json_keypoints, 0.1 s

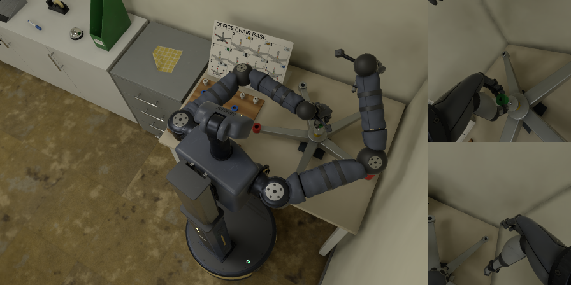R 620 -220 1175, 0 0 -100, 100 0 0, 96, tips 15 -12 123, 21 106 124, 4 106 125, -13 107 122, -28 104 102. L 489 -160 962, 0 0 -100, -98 18 0, 21, tips 16 -28 124, 24 -64 126, 7 -64 126, -10 -43 56, -22 -42 51. Base. Camera -302 -423 2300, 29 37 -88, 65 -76 -11
{"right": {"points": [620.1, -220.1, 1295.0, 562.0, -220.1, 1175.0, 678.0, -220.1, 1174.9], "thumb": [15.0, -12.1, 123.1], "index": [21.1, 105.7, 124.2], "middle": [4.0, 106.3, 125.3], "ring": [-12.5, 106.7, 121.6], "little": [-28.2, 104.4, 102.2]}, "left": {"points": [489.2, -160.3, 1081.5, 469.1, -156.6, 961.5, 509.4, -164.1, 961.6], "thumb": [16.5, -27.9, 124.4], "index": [23.9, -64.2, 126.1], "middle": [6.7, -63.7, 125.9], "ring": [-10.4, -43.2, 55.7], "little": [-21.8, -41.5, 50.9]}, "base": [0.0, 0.0, 0.000]}

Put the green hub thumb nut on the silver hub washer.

{"right": {"points": [620.1, -220.0, 1295.0, 562.1, -220.0, 1175.0, 678.1, -220.0, 1175.0], "thumb": [14.9, -12.0, 123.1]}, "left": {"points": [489.4, -160.5, 1069.4, 476.7, -158.1, 949.4, 502.2, -162.9, 949.4], "thumb": [17.6, -49.7, 117.5], "index": [21.3, -50.6, 121.8], "middle": [6.3, -54.5, 122.4], "ring": [-10.6, -43.5, 55.4], "little": [-21.1, -40.6, 51.7]}}
